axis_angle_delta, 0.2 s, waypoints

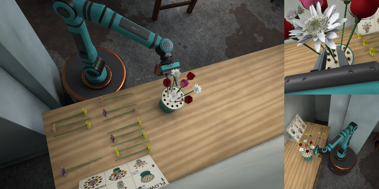R 603 289 1035, 92 -20 -34, -22 -98 -1, 28. Base. Camera 832 -184 1968, -26 28 -92, 51 85 11

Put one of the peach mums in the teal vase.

position: -2.0 0.4 0.0; rotation: 0.61 0.19 -0.77 0.3
base: 0.0 0.0 0.0
